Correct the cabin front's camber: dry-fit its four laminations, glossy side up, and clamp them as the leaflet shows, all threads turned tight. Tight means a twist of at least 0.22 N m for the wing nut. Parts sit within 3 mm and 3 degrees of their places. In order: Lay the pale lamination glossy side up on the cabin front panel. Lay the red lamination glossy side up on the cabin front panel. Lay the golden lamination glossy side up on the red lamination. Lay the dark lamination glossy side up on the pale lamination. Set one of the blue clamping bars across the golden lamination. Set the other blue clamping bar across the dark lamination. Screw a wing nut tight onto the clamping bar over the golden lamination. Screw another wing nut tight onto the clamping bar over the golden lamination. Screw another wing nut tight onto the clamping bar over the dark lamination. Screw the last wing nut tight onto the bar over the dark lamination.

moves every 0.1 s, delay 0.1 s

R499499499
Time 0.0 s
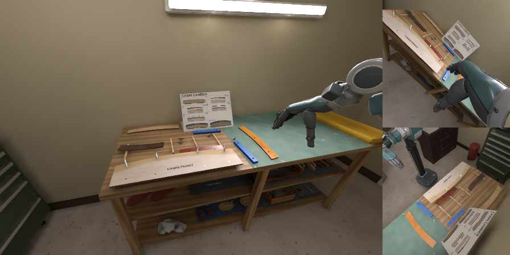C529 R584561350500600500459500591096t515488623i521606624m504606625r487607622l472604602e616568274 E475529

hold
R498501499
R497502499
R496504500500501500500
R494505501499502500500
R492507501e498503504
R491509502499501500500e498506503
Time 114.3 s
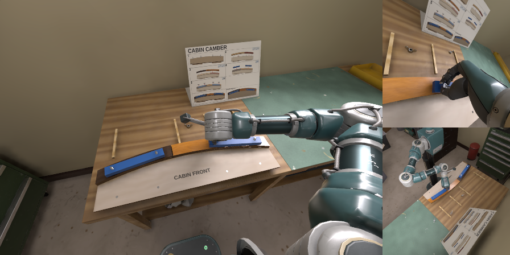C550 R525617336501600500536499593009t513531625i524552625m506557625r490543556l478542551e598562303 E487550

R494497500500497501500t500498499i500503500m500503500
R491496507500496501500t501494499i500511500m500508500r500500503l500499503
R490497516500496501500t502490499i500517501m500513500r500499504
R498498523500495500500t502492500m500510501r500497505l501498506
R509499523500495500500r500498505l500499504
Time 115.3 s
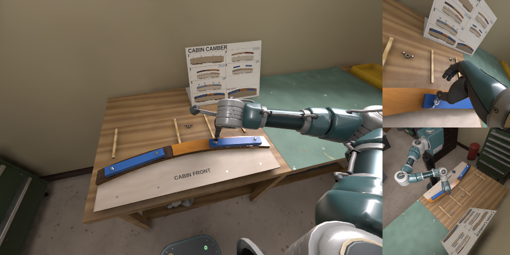C550 R531616345500600500524500597037t520520625i524572625m506573625r490541564l478540558e605559296 E487550

R491501474500496500500t494500499r500499501e502502497
R478501482500495499500t495497500r500499501e491503511
R472501494500495499500t497494501e483503519
R474500508500495500500t500494501l500499501
R481500518500496500500t503494501
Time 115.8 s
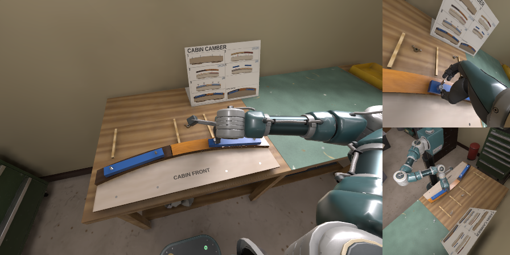C550 R526616337500600500516500599032t510526623i524572625m506573625r490540566l479540559e603559298 E487550

R494499523500496500500t506498501
R505499523501496501500t507502501
R518499516501496501500t506505500
R524499505501496500500t503507499
R523499491500496500500t500507499
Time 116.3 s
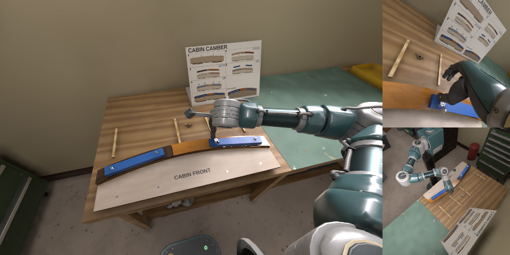C550 R525616347500600500509500600041t517516625i524572625m506573625r490540566l479539560e603559299 E487550

R516500480500496500500t497505499
R503501474500496500500t495502500
R491501474500496500500t494499500
R480501481500495500500t495496501
R473501491500495499500t497493501e486502518
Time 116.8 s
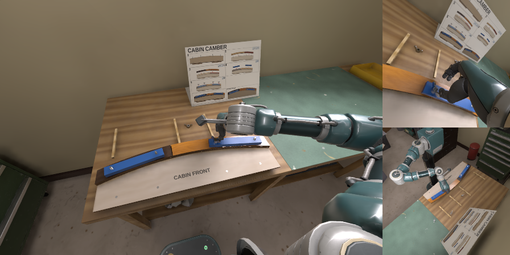C550 R530616339500600500502500600029t516528623i524572625m506573625r490540566l479539560e609558291 E487550

R473501505500496499500t500492501e482500522
R479500517500496500500t504494501
R492499523500496501500t506498501
R505498524500496501500t506503501
R517499516500496500500t504506500
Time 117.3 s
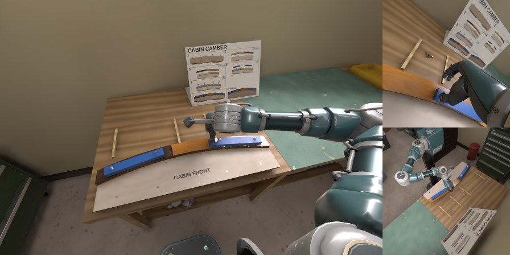C550 R520617343500600500494500600043t513515625i524572625m506573625r490540566l479539560e603559299 E487550

R523500505501496500500t502508499
R522500491501496500500t499507499
R517500481500496500500t497505499
R505500474500496500500t496502500
R493501473500495500500t495498500
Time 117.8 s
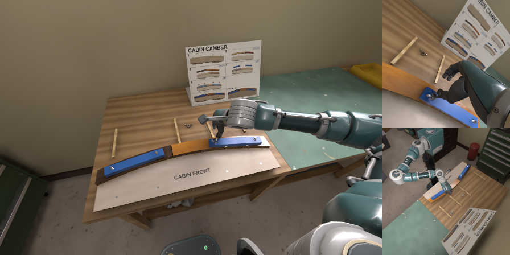C550 R529617344500600500487500599032t519525624i524572625m506573625r490540566l479539560e610557289 E487550

R480501480500495499500t496495501
R473501490499495499500t498493501
R473501504499496500500t501493501
R478500515500496501500t505495501e486500517
R490499521501496501500t506500500e493498508
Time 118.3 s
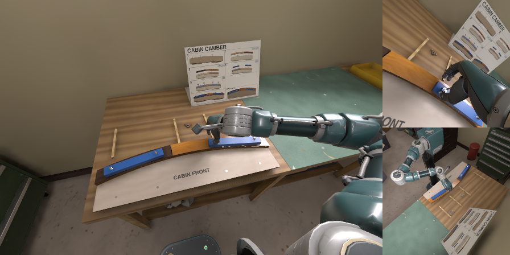C550 R521617338501600500480500598038t509519624i524572625m506573625r490540566l479539560e607559294 E487550

R503499522501496500500t505504500e501496499
R515500513500496500500t503506499
R520499504500496500500t501507499
R515499498t499506499
Rt496505500
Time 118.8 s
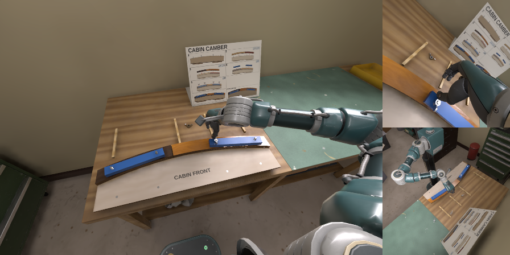C550 R524617346500600500473500596038t520519624i524572625m506573625r490540566l479539560e608557292 E487550

Rt495502500
Rt494500500
R500501498500499500500t495498500
R502500496500494500500t495497500
R505500494500489500500
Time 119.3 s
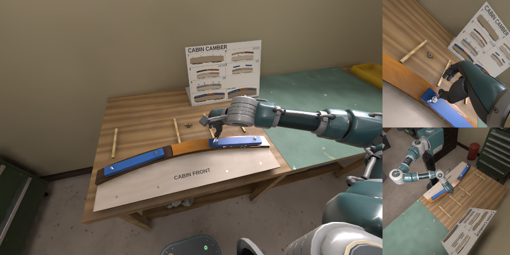C550 R525617346500600500472500596032t516525624i524572625m506573625r490540566l479539560e609557291 E487550

R505500489500487500500t496496500
R504500485500486500500t497495501
R499500481500485500500t498494501
R495500481500485501500
R490500483500486501500t501494501
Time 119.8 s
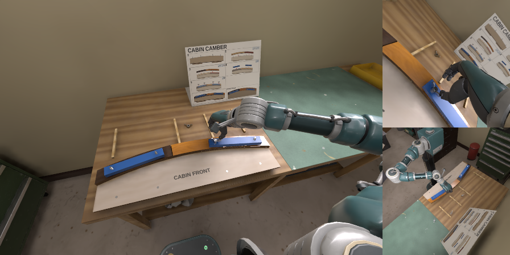C550 R527617341501600500452500588034t512524624i524572625m506573625r490540566l479539560e614556284 E487550

R486500486500486500500t503495501
R484500489500486500500t505495501
R485499492500486500500t507495500
R490499494500491501500t510497500
R493499495t513499501
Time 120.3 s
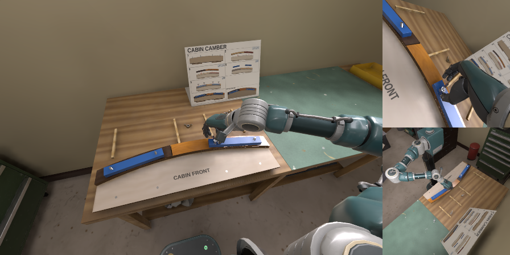C550 R522617336501600500432500573039t506519624i524572625m506573625r490540566l479539560e613556284 E487550

Rt515502501
Rt516503501
Rt518503500
Rt519504500
Rt520505500
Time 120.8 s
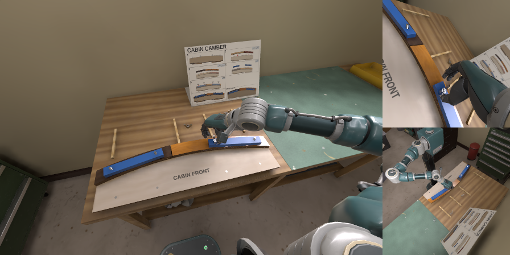C550 R521617336500600500429500571040t507517624i524572625m506573625r490540566l479539560e613556284 E487550

Rt520506500
Rt521506500
R498498497t521507499
R504497500t521507499
R507494501t520508499
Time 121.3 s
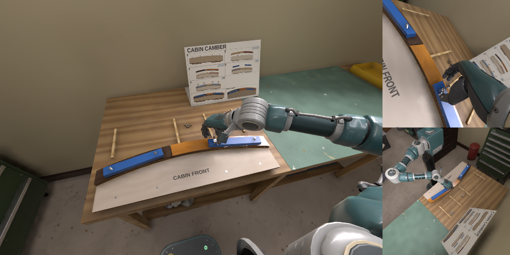C550 R522617336500600500429500570039t512519624i524572625m506573625r490540566l479539560e613556284 E487550

R507489501t517507498
R506480502t512506498
R505474503
R514478510500500500500t496501500
R528489519500499500500t488496501
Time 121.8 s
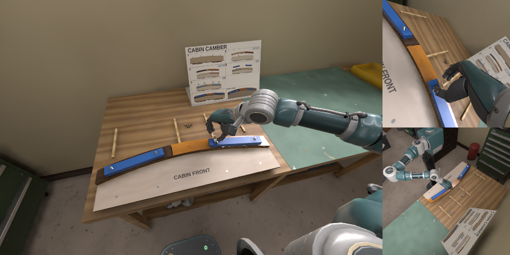C550 R527610338500600500429500571032t531526623i524572625m506573625r490540566l479539560e616554280 E487550

R541496528500498500500t486495501
R548498532500497500500t490497501
R551499534500496500500t494498501
R552499535500495500500
R552499535501495500500t499500500e500498503
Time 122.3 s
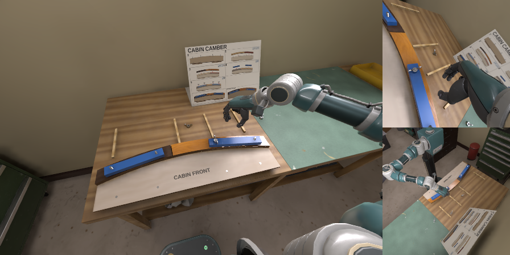C550 R547608352500600500427500568036t516521624i524572625m506573625r490540566l479539560e619553275 E487550

R551499535501495500500e497499508
R551498535501495500500e494499514
R552499535501495499500
R552499535501495499500
R552502534501496500500
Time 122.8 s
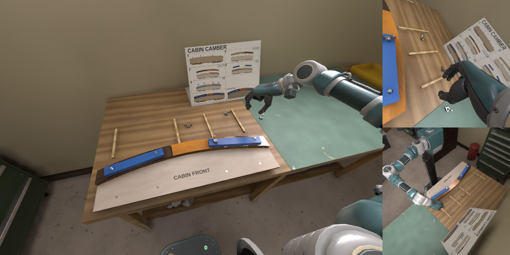C550 R574608371500600500421500561036t515521624i524572625m506573625r490540566l479539560e616553279 E487550

R544513529501497500500
R533529521501497499500
R518540512
R507541504
R501534499e492511510
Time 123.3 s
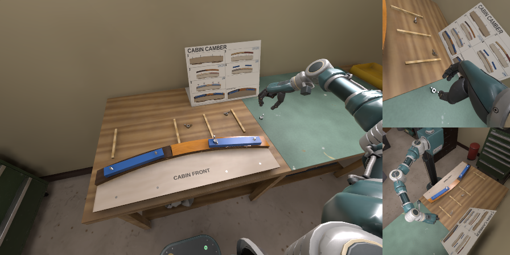C550 R593618384500600500418500557036t515521624i524572625m506573625r490540566l479539560e608558292 E487550

R499526498
R499515499
R499507498
hold
hold
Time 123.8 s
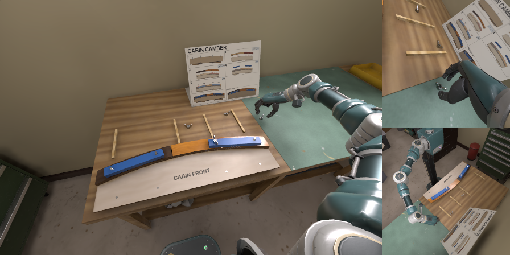C550 R594631384500600500418500557036t515521624i524572625m506573625r490540566l479539560e605562294 E487550

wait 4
R498498499
hold
hold
hold
R499504498500503500500t500503500i500497500m500496500
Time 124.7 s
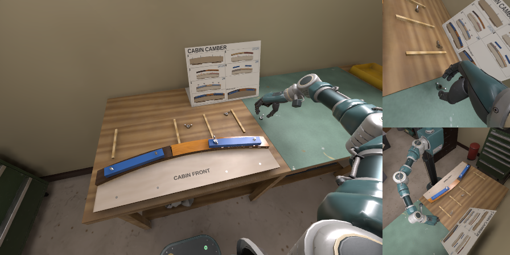C550 R594630384500600500418500557036t515521624i524572625m506573625r490540566l479539560e606562294 E487550

R498510498500506500500t500509498i499495499m500496499r500500499l500501499
R499514498t500502500i500498500m500498500r500501500l500501500
R499514499500502500500t500507498i500496499m500497499r500500499
R499511499t501516496i499492498m500492498r500500497l500500498
R499508499t500502500i500499500m500499500r499500500l501500500
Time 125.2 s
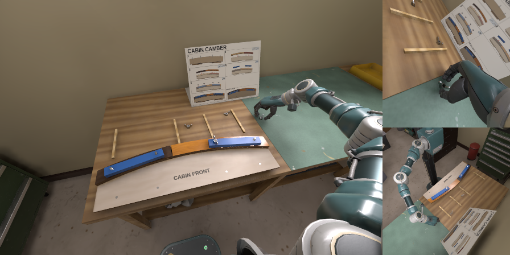C550 R593636384500600500421500561024t515528623i524567625m506568624r490540566l478540560e605564294 E487550

R499503498t500493502i500503501m500502501r500500501
Rl500500501
Rt499489502i501505501
R500502498t499491502i501502501
Rt499498501i500498500m500498500
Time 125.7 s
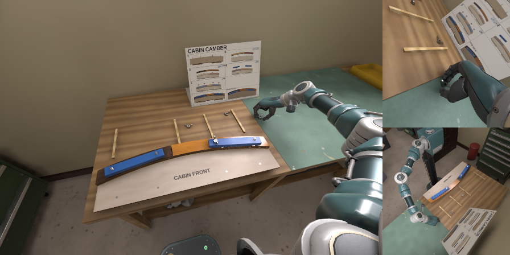C550 R593637385500600500421500561025t515529623i524569625m506568625r490540566l478539559e605565294 E487550

R500502498t499502501i500495500m500496500
R499501498i500494500
R498501499t499503500i500495500m500496500
Rt499503500i500494500m500496500
Rt499504500i500494500m500496500
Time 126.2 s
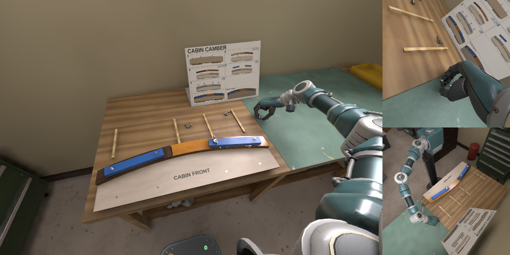C550 R593637385500600500421500561018t516530624i524563626m506564625r490540566l478539559e605565295 E487550

Ri500494500m500496500
Rt499506500i500494500m500495501
Rt499507499i500494499m500495500
Rt499508499i500494499m500495500
Rt500506498i499498499m500498499
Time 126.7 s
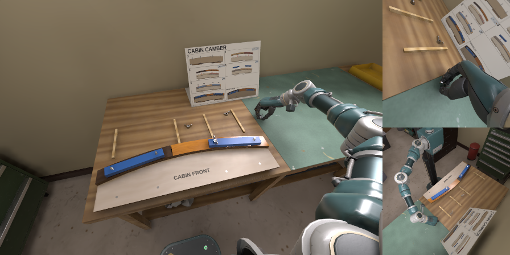C550 R593637385500600500421500561009t516532625i524554626m506558626r490540566l478539559e605565295 E487550

Rt500512497i499497499m500496498r500500498l501500499
Rt501517494i498495498m499494496r500500497l501500497
R498500498t501518494m499493496
R498492498i498494497m500492496r500500497
R498480498r500500497l500500498
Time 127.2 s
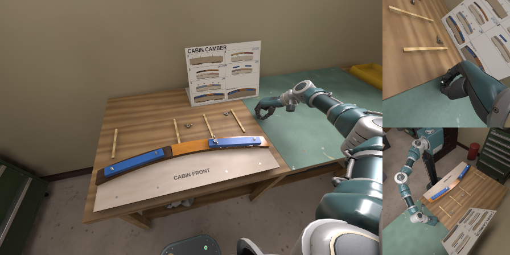C550 R593637385500600500421500561006t516535625i523553625m506558625r490540563l479539557e605565295 E487550

R498467496t501514496i499494498m500492497l501500498
R496460491500501500500t500511497i499496499m499493497r500500497l501501498
R490456482500505500500l500501498
R485456473500510500500r500501497l500500498
R480465463499517500500l500500498
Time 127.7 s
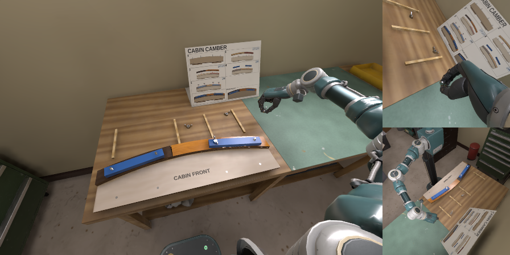C550 R590620380500600500424500565006t515534625i523553625m506558626r491540559l479540554e611559288 E487550

R475476456499522500500t501514496i499494498m500492497l500501498
R471487451499526500500t501515495m500491496r499501499
R469494449500528500500t501516495i499493498r499501499
R469498450500528500500l500501499e511497460
R471500452500525501500r500501499e507500468
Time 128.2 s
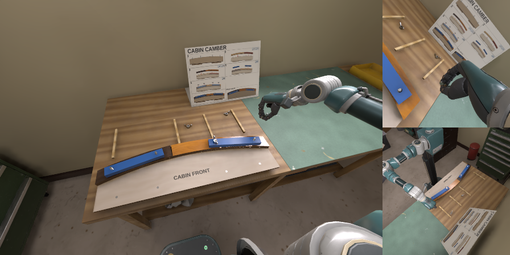C550 R578610358501600501456500590006t515535625i524553626m507558626r490541557l478541552e622552264 E487550

R475500458500521501500
R479500464500516500500
R483500472500510500500
R487500479499505500500
R492500487499502500500
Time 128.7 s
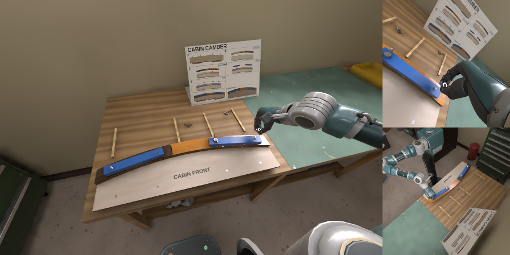C550 R567609340500600502484498599006t515535625i524553626m507558626r490542556l478542551e625549253 E487550

R496500494t501512496i499497498m499492496r500501499
hold
hold
Rm499493497
hold
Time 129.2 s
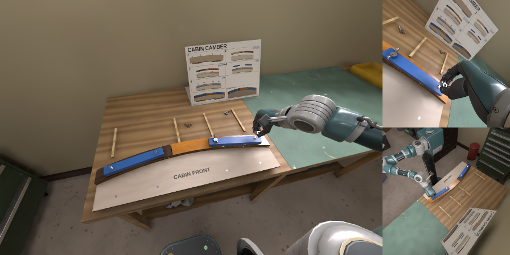C550 R566609338500600501485499599006t516534625i524553625m506558625r490543555l478542551e625549252 E487550

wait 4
R499500499
hold
hold
R497504499
R495509498
R496510498
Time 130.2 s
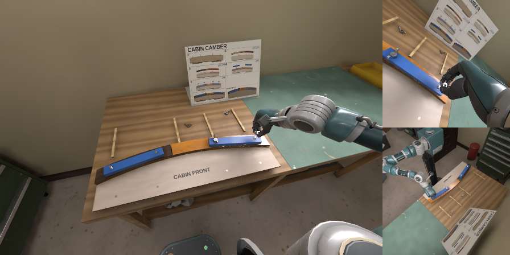C550 R566610338500600501484499599006t516535625i524554625m506558626r490543555l478542551e625549252 E487550

R498508499
R499505500
R500504500
R500502500
R500502500
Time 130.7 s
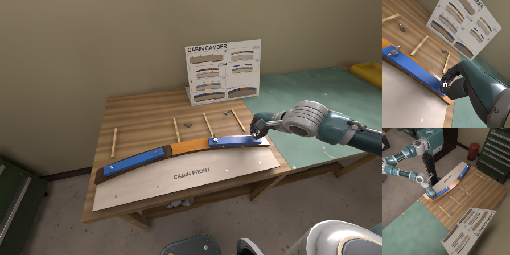C550 R565614338500600501484500599006t516535625i524554625m506558626r490543555l478542551e625549253 E487550

R500503499t500511497
R500504499
R500504499t500513496i499495498m500492496
Rt500511497i499496499
Rm500493497
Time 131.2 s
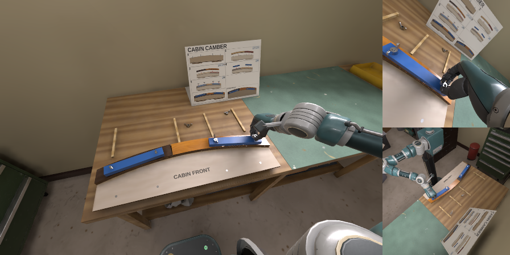C550 R565615338500600500484500599006t516534625i524553625m506557625r490543555l478542551e625549254 E487550

Rt500512496
hold
R499501499
R499503499
R499504499
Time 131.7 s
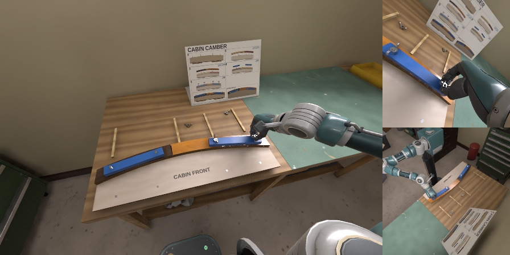C550 R565616338500600501484499599006t516534625i524553625m506557625r490543555l478542551e625549254 E487550

R499504500
Rt500514496m500493497
Rt500516495i499496498
Rt500517494i499495498m500492496
hold
Rt500513496i499497499m500494497
R499501499t500504499i499499500m500498499
R499500499500500500500t500499500i500501500m500501500
R499499499t500498500i500501500
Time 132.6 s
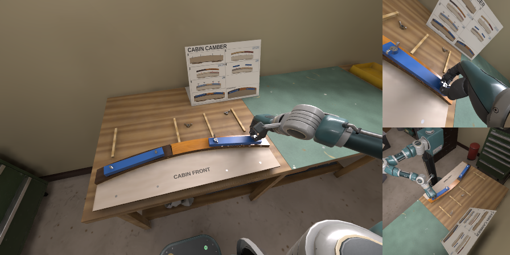C550 R565616339500600501484499599007t516533625i524553625m507557625r490543555l478542551e625550254 E487550

R499499499t500498500i500502500m500502500
R497498498499498500500t500498500i500503500m500503500
R493497498499497500500t500495500i501508500m500506500r500499502l500499501
R487497503500496500500t499491499i500515500m500511500
R483498510500496500500t499491499i500516500m500511500r500499505l501498505
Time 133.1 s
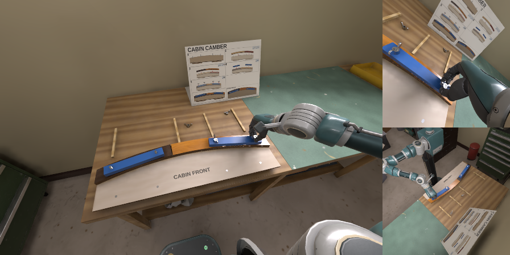C550 R564616338500600500482500598014t516529625i524557625m507561625r490543556l478542551e624549254 E487550

R487499520500496500500i499511500r500499504l500499503
R495499526500496500500t500498500r500499507l501499506
R507499524500495500500
R517499517500495500500r500499504l501499504
R523499505501496500500t498506500r500500502l500500502
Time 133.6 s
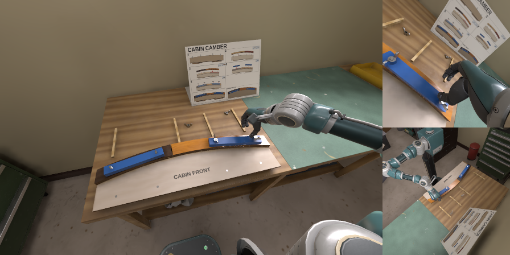C550 R561616348500600499475501597040t516517625i524572625m507572625r490541564l479540558e623552263 E487550

R523499492501496500500l500500501
R514500479500496500500t495502500
R503501473500496500500
R489501474500496500500t497497500
R479501481500495500500t499495500
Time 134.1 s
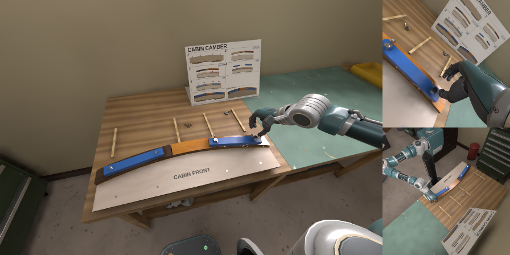C550 R569615344500600500468500595030t514527624i524572625m507572625r490540566l479539559e624549255 E487550

R473500495500495500500t501494500
R474500507500496500500
R481499518500496500500t505498500
R492499524500496500500t506502500
R506499523500496500500t505505500
